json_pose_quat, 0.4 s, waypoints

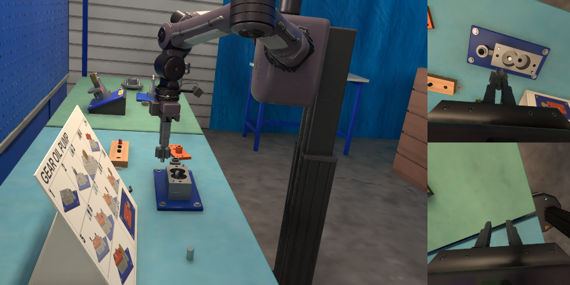R 422 -376 1004, 0 0 -100, -99 15 0, 29. L 395 268 980, 0 0 -100, -33 94 0, 11. Base. Camera 303 1373 1343, -4 -95 -30, -99 1 11
{"right": {"position": [0.422, -0.376, 1.004], "rotation": [0.000, -0.651, 0.759, -0.001], "gripper": 0.029}, "left": {"position": [0.395, 0.268, 0.980], "rotation": [0.001, -0.170, 0.985, -0.001], "gripper": 0.011}, "base": [0.000, 0.000, 0.000]}

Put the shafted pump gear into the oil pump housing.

{"right": {"position": [0.422, -0.375, 1.004], "rotation": [0.000, -0.652, 0.759, -0.001]}, "left": {"position": [0.346, 0.315, 0.972], "rotation": [0.001, -0.079, 0.997, 0.002], "gripper": 0.000}}
